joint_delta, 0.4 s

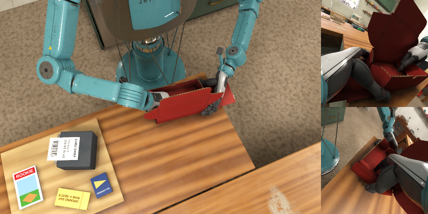R joints 51 36 -51 102 73 -77 -38, 452 -123 24, 0 -10 -99, 6 99 -10, 33, tips 14 15 124, 14 82 126, 6 43 74. L joints 24 36 -46 98 94 -18 14, 465 37 15, -9 -92 -37, -99 11 -4, 96, tips 15 20 118, 21 -116 118, 4 -113 120. Torso joints 268. Base. Camera 784 -237 930, -34 13 -93, 37 93 -1

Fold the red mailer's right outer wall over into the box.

R499501501500502500499518t501486500i501510500m501500501 L501500500499502497499500t500487504i499512504m500504501 B500500500
